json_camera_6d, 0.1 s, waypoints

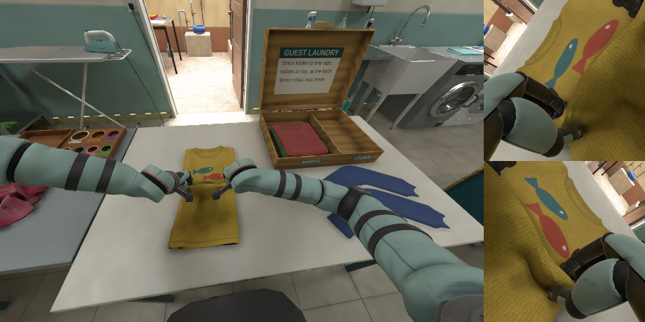R -45 90 590, -3 67 74, -34 -71 62, 3, tips 13 35 102, 18 50 104, 2 50 104. L -192 101 573, -3 67 74, -8 74 -67, 3, tips 14 -34 103, 18 -50 105, 3 -50 104. Base. Head -9 37. Camera 1314, 3 -67 -74
{"right": {"position": [-0.045, 0.090, 0.590], "rotation": [-0.939, 0.235, -0.252, -0.343, -0.706, 0.619], "gripper": 0.003, "thumb": [0.013, 0.035, 0.102], "index": [0.018, 0.050, 0.104], "middle": [0.002, 0.050, 0.104]}, "left": {"position": [-0.192, 0.101, 0.573], "rotation": [0.996, 0.077, -0.034, -0.079, 0.736, -0.672], "gripper": 0.003, "thumb": [0.014, -0.034, 0.103], "index": [0.018, -0.050, 0.105], "middle": [0.003, -0.050, 0.104]}, "base": [0.000, 0.000, 0.000], "head": [-0.151, 0.650]}

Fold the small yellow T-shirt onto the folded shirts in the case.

{"right": {"position": [-0.045, 0.085, 0.585], "rotation": [-0.939, 0.235, -0.251, -0.342, -0.705, 0.621], "gripper": 0.000, "thumb": [0.019, 0.068, 0.081], "index": [0.016, 0.025, 0.091], "middle": [0.004, 0.038, 0.098]}, "left": {"position": [-0.192, 0.096, 0.568], "rotation": [0.997, 0.076, -0.033, -0.079, 0.735, -0.673], "gripper": 0.000, "thumb": [0.018, -0.068, 0.080], "index": [0.016, -0.024, 0.091], "middle": [0.004, -0.036, 0.097]}, "base": [0.000, 0.000, 0.000], "head": [-0.153, 0.650]}
